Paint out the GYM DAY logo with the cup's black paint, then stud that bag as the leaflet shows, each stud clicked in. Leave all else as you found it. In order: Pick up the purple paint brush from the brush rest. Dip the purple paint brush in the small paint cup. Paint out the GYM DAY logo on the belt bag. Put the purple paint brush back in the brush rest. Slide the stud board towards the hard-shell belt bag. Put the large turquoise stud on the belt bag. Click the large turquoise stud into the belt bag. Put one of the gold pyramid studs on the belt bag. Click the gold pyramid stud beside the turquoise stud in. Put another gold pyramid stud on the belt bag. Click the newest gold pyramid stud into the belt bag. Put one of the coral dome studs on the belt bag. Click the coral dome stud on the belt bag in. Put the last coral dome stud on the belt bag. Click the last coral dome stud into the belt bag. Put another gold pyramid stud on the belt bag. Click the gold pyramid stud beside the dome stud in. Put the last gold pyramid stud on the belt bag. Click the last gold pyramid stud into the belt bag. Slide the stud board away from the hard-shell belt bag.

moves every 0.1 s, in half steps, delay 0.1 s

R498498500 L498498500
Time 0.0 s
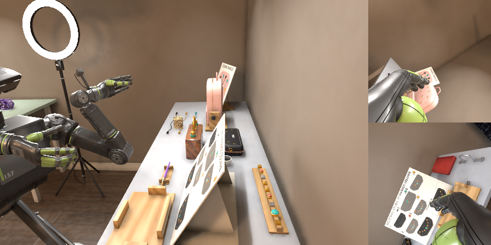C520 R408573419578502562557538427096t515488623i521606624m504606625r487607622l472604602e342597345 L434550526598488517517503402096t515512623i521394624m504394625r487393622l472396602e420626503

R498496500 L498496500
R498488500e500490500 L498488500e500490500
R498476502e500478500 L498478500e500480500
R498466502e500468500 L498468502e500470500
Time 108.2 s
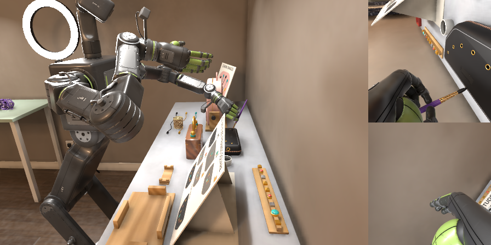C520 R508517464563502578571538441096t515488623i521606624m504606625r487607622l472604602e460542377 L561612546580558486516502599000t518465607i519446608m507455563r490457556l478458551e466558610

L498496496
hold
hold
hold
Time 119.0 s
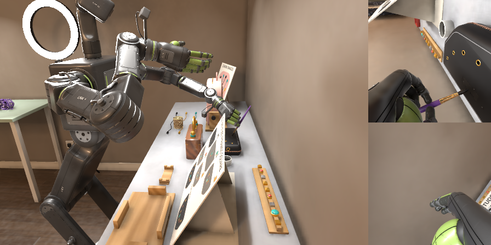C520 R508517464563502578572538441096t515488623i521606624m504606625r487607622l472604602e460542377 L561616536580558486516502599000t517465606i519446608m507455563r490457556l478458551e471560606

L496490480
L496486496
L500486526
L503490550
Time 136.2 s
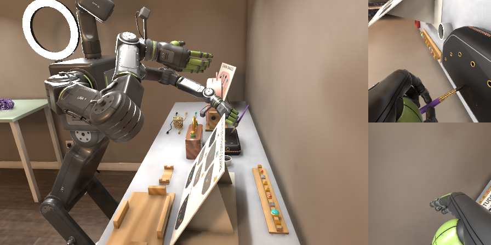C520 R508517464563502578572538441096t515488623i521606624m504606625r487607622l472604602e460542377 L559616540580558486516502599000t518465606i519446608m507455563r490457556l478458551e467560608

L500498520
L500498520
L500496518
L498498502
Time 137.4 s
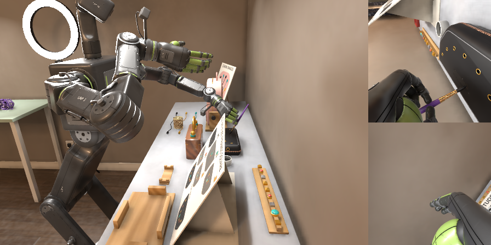C520 R508517464563502578572538441096t515488623i521606624m504606625r487607622l472604602e460542377 L560616546580558486516502599000t517465606i519446608m507455563r490457556l478458551e465560609

L496498486
L496496476
L496496480t501495499
L498496496
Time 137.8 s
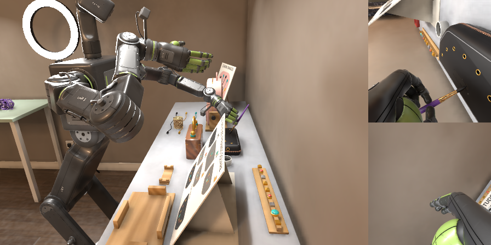C520 R508517464563502578572538441096t515488623i521606624m504606625r487607622l472604602e460542377 L560616543580558486516502599000t517465606i519446608m507455563r490457556l478458551e466560609

L498498510
L498498518
L500498518
L510496510
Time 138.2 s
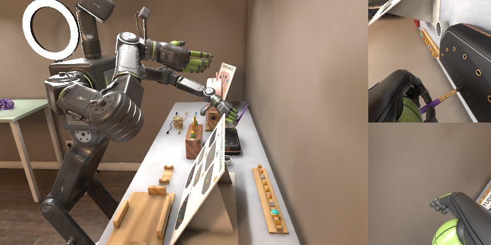C520 R508517464563502578572538441096t515488623i521606624m504606625r487607622l472604602e460542377 L560616546580558486516502599000t518465607i519446608m507455563r490457556l478458551e465560609

L516496500
L510498488
L500498478
L496496474
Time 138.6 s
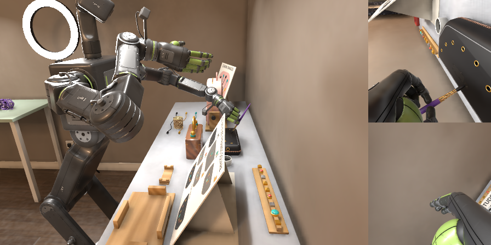C520 R508517464563502578572538441096t515488623i521606624m504606625r487607622l472604602e460542377 L563617545580558486516502599000t517465607i519446608m507455563r490457556l478458551e467561608

L494496478
L496496494
L500498514
L500498524
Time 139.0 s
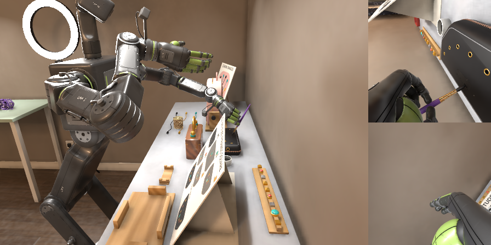C520 R508517464563502578572538441096t515488623i521606624m504606625r487607622l472604602e460542377 L562616542580558486516502599000t518465607i519446608m507455563r490457556l478458551e468561607

L500496520e500494502
L498496502
L498496484
L496498474
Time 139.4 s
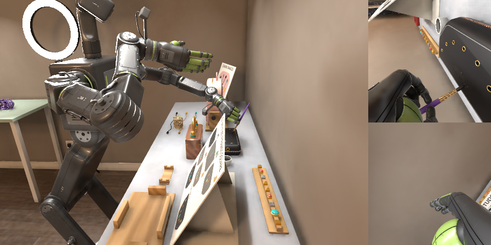C520 R508517464563502578572538441096t515488623i521606624m504606625r487607622l472604602e460542377 L563616545580558486516502599000t518465607i519446608m507455563r490457556l478458551e467561608

L494498476
L496498494
L500498514
L500498524
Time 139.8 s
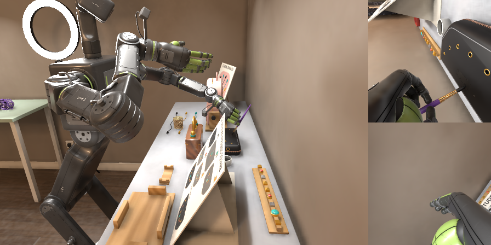C520 R508517464563502578572538441096t515488623i521606624m504606625r487607622l472604602e460542377 L562616543580558486516502599000t518465607i519445608m507455563r490457556l478458551e468561608

L500496524
L500496514
hold
hold
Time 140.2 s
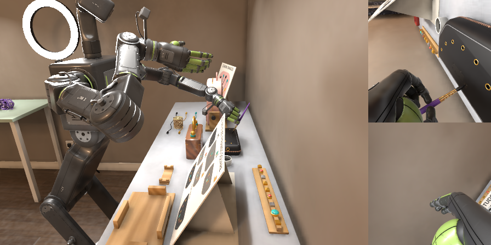C520 R508517464563502578572538441096t515488623i521606624m504606625r487607622l472604602e460542377 L563616547580558486516502599000t518465607i519445608m507455563r490457556l478458551e467561608

hold
hold
hold
L496498500t501492496i502509495
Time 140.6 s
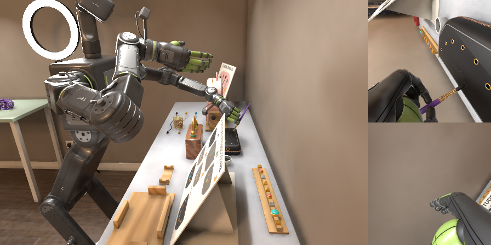C520 R508517464563502578572538441096t515488623i521606624m504606625r487607622l472604602e460542377 L563616547580558486516502599000t518465607i519445608m507455563r490457556l478458551e467561608

L494500498t501490495i502510494
hold
L496498496
L488498498i501510493
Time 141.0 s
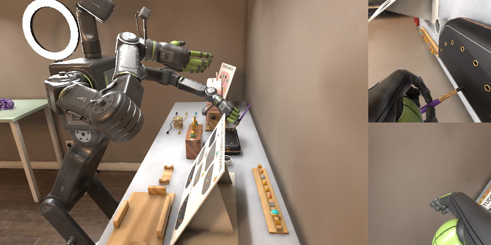C520 R508517464563502578572538441096t515488623i521606624m504606625r487607622l472604602e460542377 L562617547580558486516502599000t518464606i520446608m507455563r490457556l478458551e466561608

L482498498
L484496490
L492496482
L496498478
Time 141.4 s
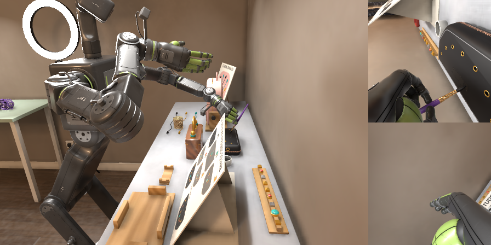C520 R508517464563502578572538441096t515488623i521606624m504606625r487607622l472604602e460542377 L560617546580558486516502599000t517464606i519446608m507455563r490457556l478458551e465560609

L496498480
L498498496
L500496510
L500496518
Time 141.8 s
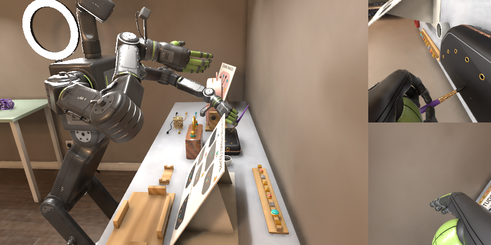C520 R508517464563502578571538441096t515488623i521606624m504606625r487607622l472604602e460542377 L560617543580558486516502599000t518464606i519446608m507455563r490457556l478458551e466561609

L498498518
L498498504
L496498486
L496498476
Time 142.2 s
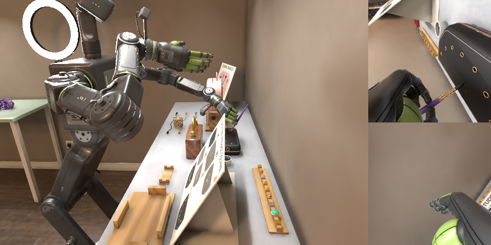C520 R508517464563502578572538441096t515488623i521606624m504606625r487607622l472604602e460542377 L560617546580558486516502599000t518464606i519446608m507455563r490457556l478458551e465561609

L496498480
L498496496
L498496510
L500498518
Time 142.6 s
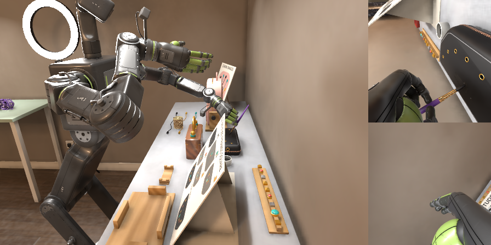C520 R508517464563502578571538441096t515488623i521606624m504606625r487607622l472604602e460542377 L560617543580558486516502599000t518464606i519446608m507455563r490457556l478458551e465561609

L502498518
L508498510e504498498
L514496500
L510496488
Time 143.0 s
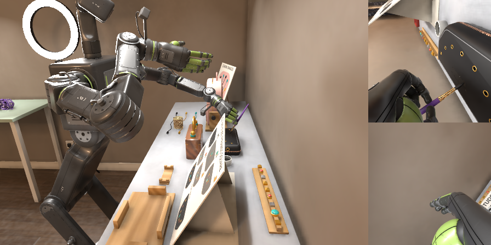C520 R508517464563502578572538441096t515488623i521606624m504606625r487607622l472604602e460542377 L561617546580558486516502599000t518464606i519446608m507455563r490457556l478458551e466561608

L502498480
L496498478
L494496478
L496496478
